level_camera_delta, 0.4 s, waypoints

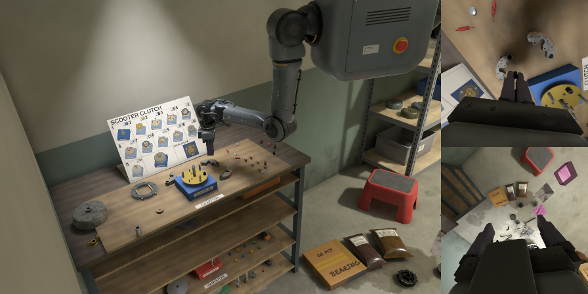R 815 538 1646, 0 100 0, 98 0 21, 94. L -100 797 1329, 0 100 1, -5 1 -100, 8. Base. Camera 899, -3 50 86, 100 7 0

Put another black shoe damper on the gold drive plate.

R500500500 L430480420499490500498 B500500499
